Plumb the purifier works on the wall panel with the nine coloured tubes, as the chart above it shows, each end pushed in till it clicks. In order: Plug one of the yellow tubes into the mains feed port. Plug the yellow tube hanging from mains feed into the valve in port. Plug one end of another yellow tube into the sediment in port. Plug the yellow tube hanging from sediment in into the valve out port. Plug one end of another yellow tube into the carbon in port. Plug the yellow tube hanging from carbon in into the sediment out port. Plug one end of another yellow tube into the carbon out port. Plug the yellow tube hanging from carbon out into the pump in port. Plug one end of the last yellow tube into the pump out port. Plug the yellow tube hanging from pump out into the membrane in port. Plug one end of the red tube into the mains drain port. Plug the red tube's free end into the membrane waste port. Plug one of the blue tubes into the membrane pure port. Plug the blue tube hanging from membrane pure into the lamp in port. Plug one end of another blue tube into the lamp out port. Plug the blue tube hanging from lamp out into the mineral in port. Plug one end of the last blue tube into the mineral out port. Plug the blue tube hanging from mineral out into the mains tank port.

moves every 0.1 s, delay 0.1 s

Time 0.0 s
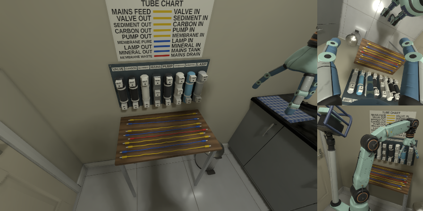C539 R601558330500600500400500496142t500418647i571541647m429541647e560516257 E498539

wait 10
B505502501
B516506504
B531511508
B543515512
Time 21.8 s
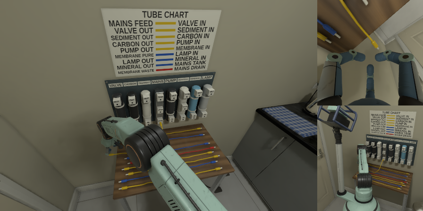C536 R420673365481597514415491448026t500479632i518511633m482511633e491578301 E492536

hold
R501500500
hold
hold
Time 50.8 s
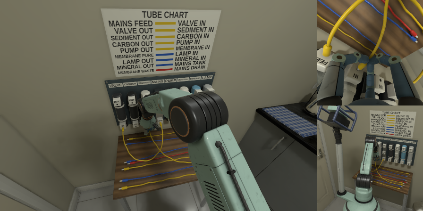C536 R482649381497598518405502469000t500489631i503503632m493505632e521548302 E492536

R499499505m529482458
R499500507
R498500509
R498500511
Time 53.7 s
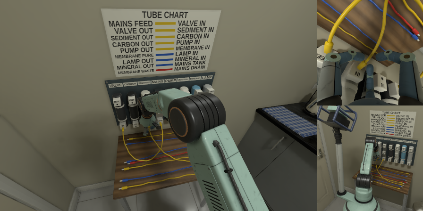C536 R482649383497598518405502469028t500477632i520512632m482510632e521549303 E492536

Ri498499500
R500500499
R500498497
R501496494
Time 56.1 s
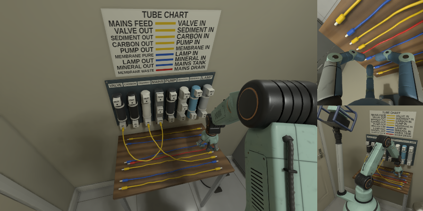C536 R580668364512598513444496583026t500479633i518511632m482510632e560540300 E492536

R526514496501508500500
R516509497500504499500
R507504499
R501501500500500500500
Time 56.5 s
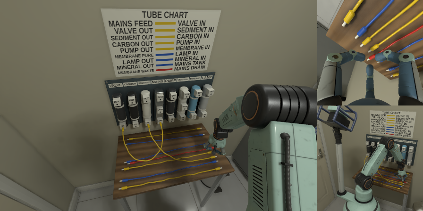C536 R588672363513598512451496587026t500479633i518511632m482510632e565542303 E492536

hold
hold
hold
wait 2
R497507498496505499500
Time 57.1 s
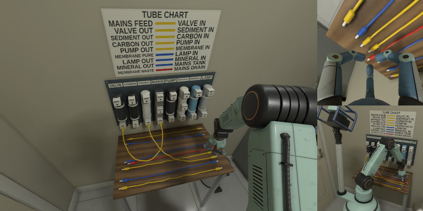C536 R588672363513598513451495587026t500479633i518511632m482510632e565542302 E492536

R494515497492510498500
R492524495488513497500
R491529494487515497500
R493528494490512498500
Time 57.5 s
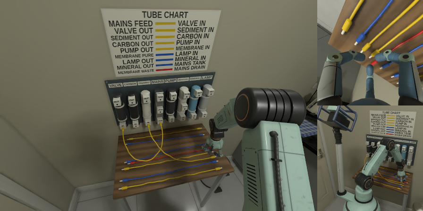C536 R585680361517599497465509593026t500479633i518511632m482510632e563551311 E492536

R496522496494507499500
R498515497498503500500
R500510498
R500505499
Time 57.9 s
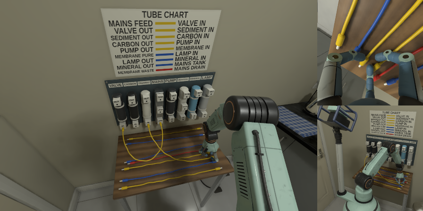C536 R584688359517598488474516595026t500479633i518511632m482510632e563558315 E492536

R500502500
Rm500502501
hold
hold
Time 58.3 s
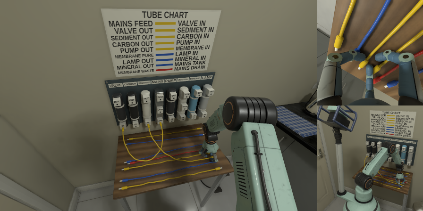C536 R584689359517598488474516595025t500479632i518510632m482509632e563558315 E492536

R501501500t500505500i496498500m504499501
hold
Ri496498500m504499500
Rt500504500i496498500m505499500
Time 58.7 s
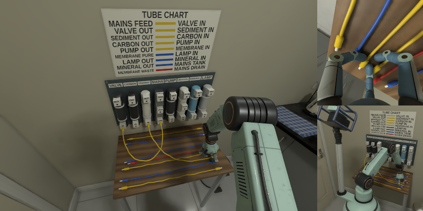C536 R584689359517598488474516595019t500483633i515509632m484508633e563558315 E492536

R500502500t500498500i496498500m501501500
Rt500498500i496497500
Ri496497500
Ri496497500
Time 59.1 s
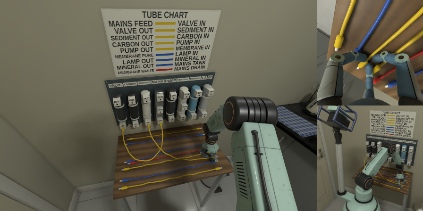C536 R584689359517598488474516595015t500483633i511506633m484507632e563558315 E492536

R500502500i496498500
Ri496498500
Ri495498500
Ri495497500
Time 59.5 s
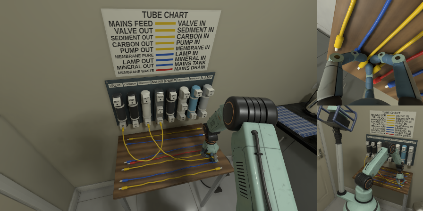C536 R584689359517598488474516595012t500483633i507504633m484506632e563558315 E492536

Ri495497500
Rt500501500i499499499m501502500
Rt500513492i486492486m516493489
Rt500523482i476486468m528487473
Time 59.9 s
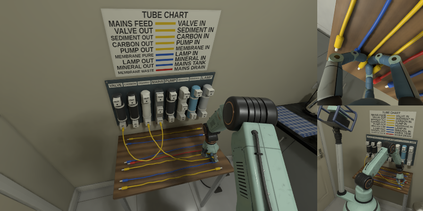C536 R584689359517598488474516595008t500483633i502502633m485506632e563558315 E492536

Rt500528474i471483454m532484462
Rt500527475i470482455m529484465
Rt500527476i470482456
Rt500524479i471482462m526485469
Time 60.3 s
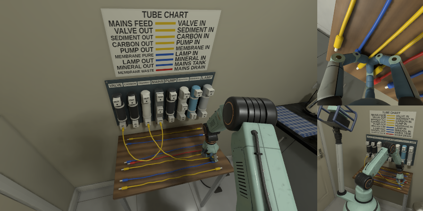C536 R584689359517598488474516595001t500487631i502502631m492504630e563558315 E492536

Rt500522482i473483467m524486473
R500498501t500519485i475484473m521488478
R499495501t500516488i479486479m517490483
R495489501t500515490i480487482m516491486
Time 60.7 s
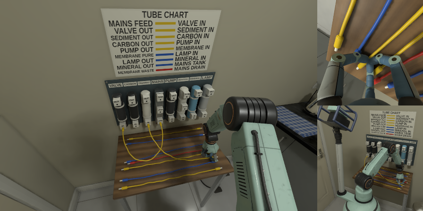C536 R584689359517598488474516595001t500487632i502503632m492505631e563557315 E492536

R489483502i480487481m516491485
R478476502t500516489
R467471502500498501500
R457468501501495502500
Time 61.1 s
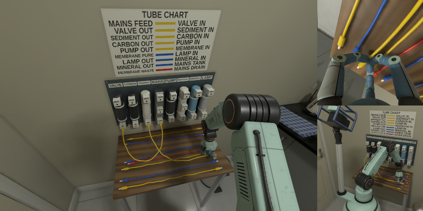C536 R577680360517598488473516595001t500487633i502503633m491505632e557551311 E492536

R451466501502492503500t500517487i479486478m518490483
R448465500503488504500
R448465501504484505500t500520484i476484473m521488478
R448464502504482506500t500523480i473482466m524486472
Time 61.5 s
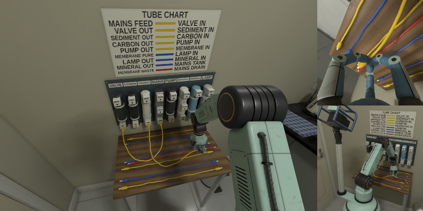C536 R556665360514599495459511591001t500488633i502503633m491505632e548540301 E492536

R448464502504482507500t500525477i471481461m527485467
R448464502505481507500t500527474i470480455m529483462
R449465502505481507500t500529471i468480450m530483457
R448465502505480507500
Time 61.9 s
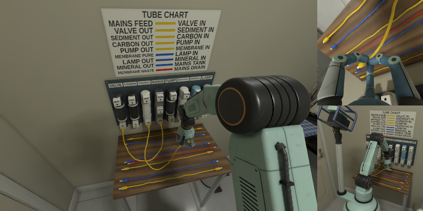C536 R533650361505600505435500576000t500489633i502503633m492505632e542531290 E492536

R448466503505481507500m530482457
R447466503505481507500
R447468503505481507500
R446469504505481507500t500528470m531482456
